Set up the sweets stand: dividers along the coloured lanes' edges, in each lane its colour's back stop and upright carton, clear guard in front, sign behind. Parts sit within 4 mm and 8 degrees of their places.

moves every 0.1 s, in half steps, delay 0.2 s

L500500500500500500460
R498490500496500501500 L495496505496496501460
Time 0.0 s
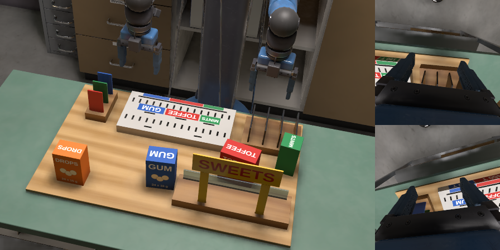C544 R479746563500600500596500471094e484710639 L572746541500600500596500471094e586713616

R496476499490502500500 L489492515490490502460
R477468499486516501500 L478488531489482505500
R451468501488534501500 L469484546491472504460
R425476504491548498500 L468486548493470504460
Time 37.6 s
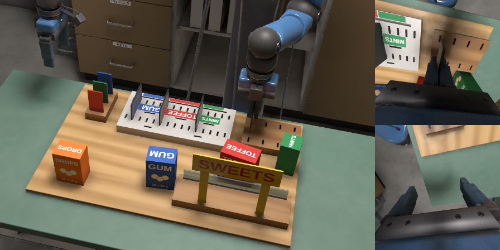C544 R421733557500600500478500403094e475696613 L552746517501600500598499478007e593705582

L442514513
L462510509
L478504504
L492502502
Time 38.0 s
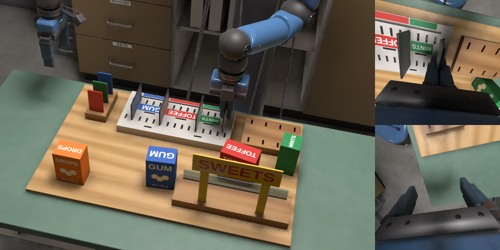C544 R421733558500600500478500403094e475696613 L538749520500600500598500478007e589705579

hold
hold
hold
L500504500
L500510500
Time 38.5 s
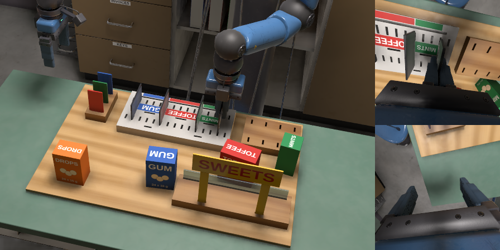C544 R422733558500600500478500403094e475696613 L537750520500600501598500478007e589705579

L501512502
L501510502
L500510500
L500510500
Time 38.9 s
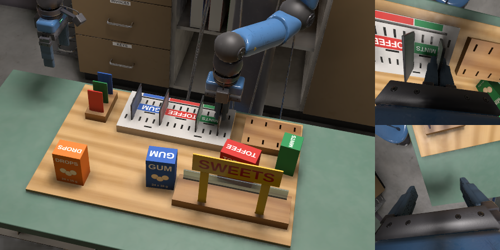C544 R421733557500600500478500403094e475696613 L537752520500600501598500478007e589705579

L500510500
L500510500
L500510500
L501510502
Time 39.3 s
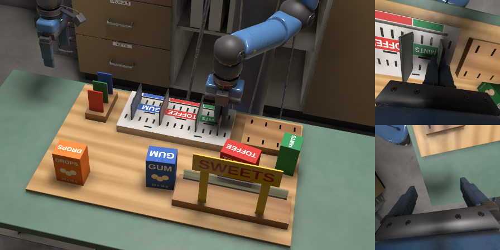C544 R421733558500600500478500403094e475696613 L537754520500600501598500478007e589705579

L501508502
L500508500
hold
hold
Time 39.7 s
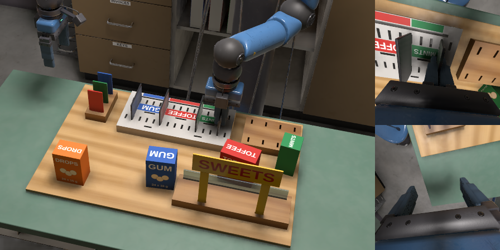C544 R421733558500600500478500403094e475696613 L537757520500600501598500478007e589705580

L500500500
hold
L500500500500500500513
hold
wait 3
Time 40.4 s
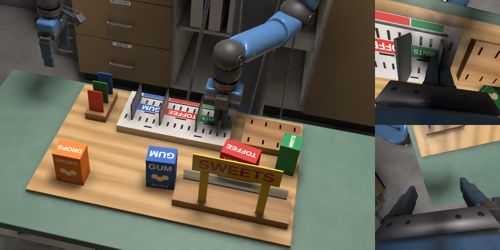C544 R421733558500600500478500403094e475696613 L537757520500600500598500478007e589705580

hold
hold
hold
hold
hold
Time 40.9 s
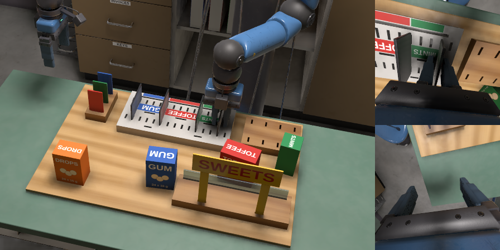C544 R421733558500600500478500403094e475696613 L537757520500600501598500478020e589705580

hold
R516500491500500500460 L500482500
R535498480500500500460 L500464500
R559498466500500500460 L500442500
R582498454 L504428498500504500500
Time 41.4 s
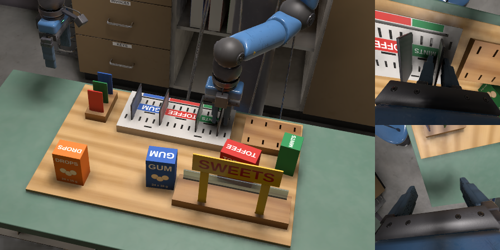C544 R425733555500600500478500403094e477696612 L537753520500600500598500478020e589705579

R594498446 L518434487498518501500
R594500446500498500460 L535448475495536502500
R578506455499498498460 L547464463495552502500
R558510469 L557476456494562501500
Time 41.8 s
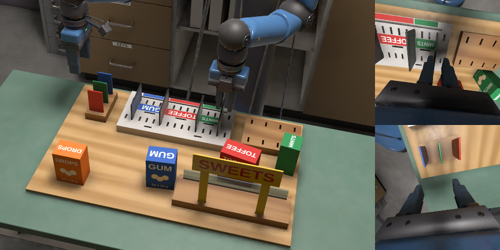C544 R444733544499600500478500402050e484697610 L541739517499600498594501465020e589705578

R532512483 L561482455491566500500
R514514492 L561484456492568497500
R504508498500500500500 L561486456491568495500
R500502500 L561486455491568495500
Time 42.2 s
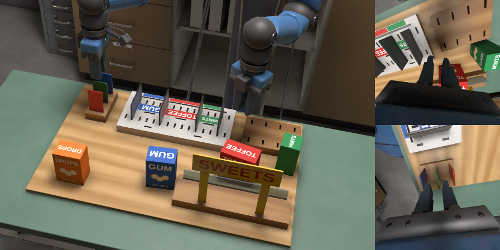C544 R453735539500600500478500402024e487697609 L554735507497600494566498425020e591705576

L561484455493568494500
L562484454492566493500
L560488457494564492500
L555492462496560491500
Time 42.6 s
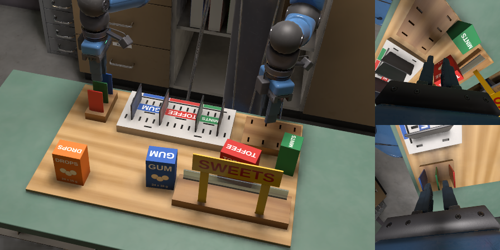C544 R453736539500600500478500402024e487698609 L567731497496599490520491402020e593704573

L546498470498548492500
L532504479501536493500
L518508487503522497500
L507510497504508498500
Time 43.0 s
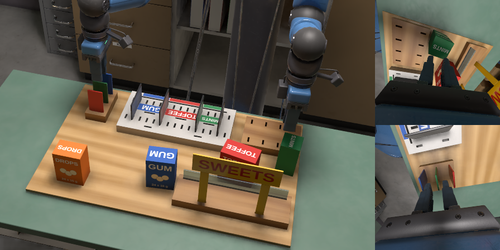C544 R453736539500600500478500402024e487698609 L577731490498600491482490402020e594703568

L503506501504502498500
hold
hold
hold
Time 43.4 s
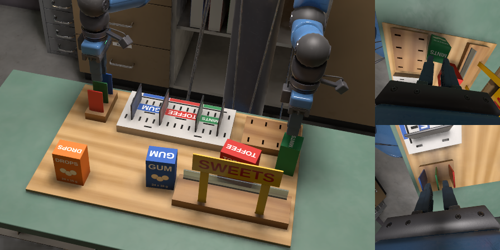C544 R453736539500600500478500402024e487698609 L578732490499600493478493403020e594703567

R500514500
R498530501500502500500
R499538503 L500500500
R501538502
R500530500
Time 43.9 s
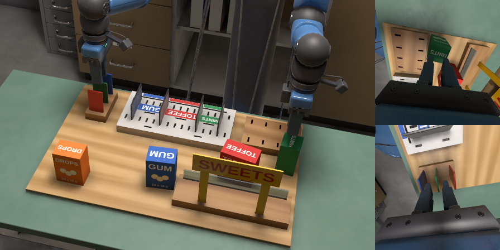C544 R453740539500600500478500403024e488698610 L578732490499600493478493403020e594703567

R500520500
hold
hold
R500500500500500500476
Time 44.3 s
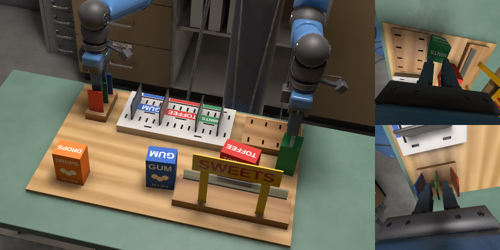C544 R453746539500600500477500403024e488698610 L578732490499600493478493403020e594703567

hold
hold
hold
hold
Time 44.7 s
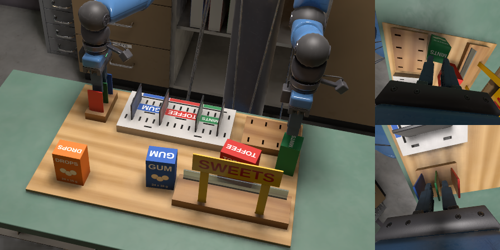C544 R453746539500600500477500403007e488698610 L578732490499600493478493403020e594703567

hold
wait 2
R500484500
R501466502
R501444502
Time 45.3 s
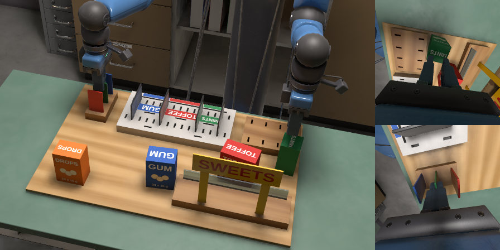C544 R453745539500600500477500403003e488698610 L578732490499600493478493403020e594703567

R504430500498500501500
R520432500491500504500
R541444499484500507500
R572460493483500506500
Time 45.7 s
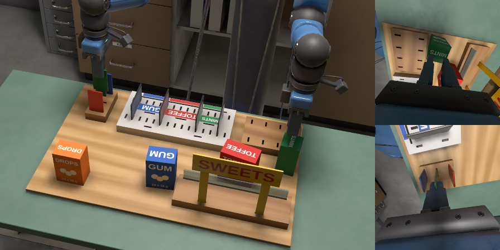C544 R454731539498600497477496403003e488698610 L578732490499600493478493403020e594703567

R594474485486500502500
R606484478491500500500
R611492473494498496500
R612494471498498495500
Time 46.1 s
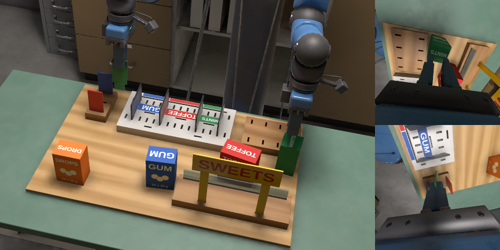C544 R473725537495599486478485404003e496701614 L578732490499600493478493403020e594703567

R610494472498500495500
R610492472498500495500
R613492473499498494500
R613492472502498495500
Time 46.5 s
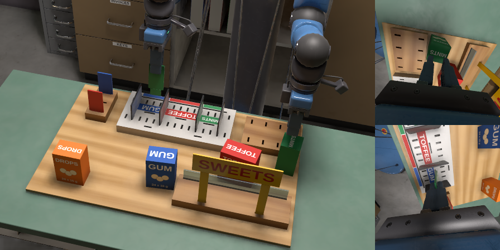C544 R498723530498599484478484404003e503700611 L578732490499600493478493403020e594703567

R607494471505500496500
R596506469512500497500
R580522472517500499500
R552538478518500501500
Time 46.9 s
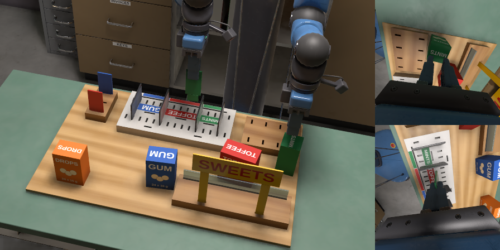C544 R522723524501599489478489403003e510696603 L579732490499600493478493403020e594703567

R525548487516500501500
R506550495
R500548500
R499536503
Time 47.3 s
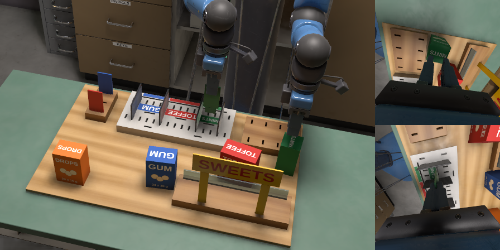C544 R529733520500600500478500402003e514693597 L579733489499600493478493403020e594703567

R499522503
R500510500
hold
hold
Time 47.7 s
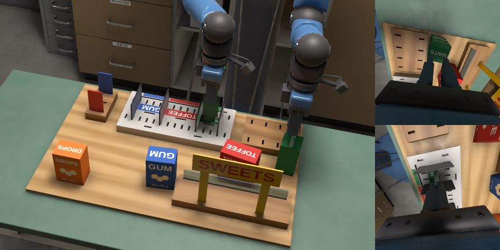C544 R529739521500600500478500402003e514694598 L578732490499600493478493403020e594703567

hold
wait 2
R500500500
R500506500
R498510501
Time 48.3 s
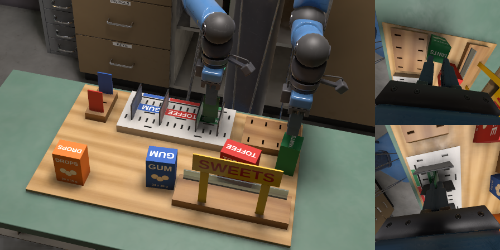C544 R529739520500600500478500402003e514694598 L578732490499600493478493403020e594703567

R498510501
R500510500500498500500
R500510500
R500510500
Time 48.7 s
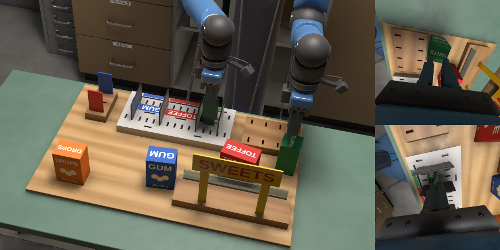C544 R529741520500600500478500402003e513694598 L578732490499600493478493403020e594703567

R501510502
R501510502
R500510500
R500510500
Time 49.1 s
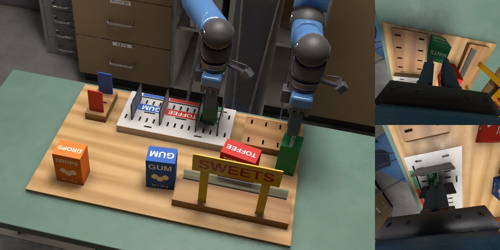C544 R529743520500600500479500402003e513694599 L578732490499600493478493403020e594703567

R500510500
R500508500
hold
hold
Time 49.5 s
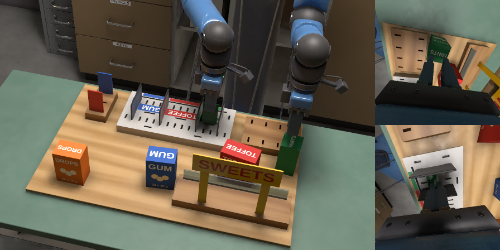C544 R529745520500600500479500402003e513694599 L578732490499600493478493403020e594703567

hold
R499498503500500500517
hold
R500500500
hold
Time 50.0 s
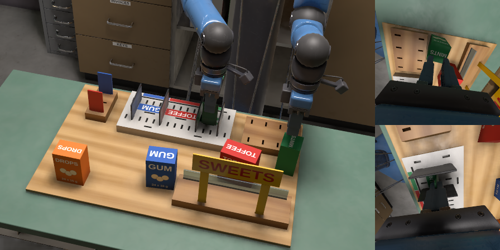C544 R529746520500600500479500402003e513694599 L578732490499600493478493403020e594703567

hold
hold
hold
hold
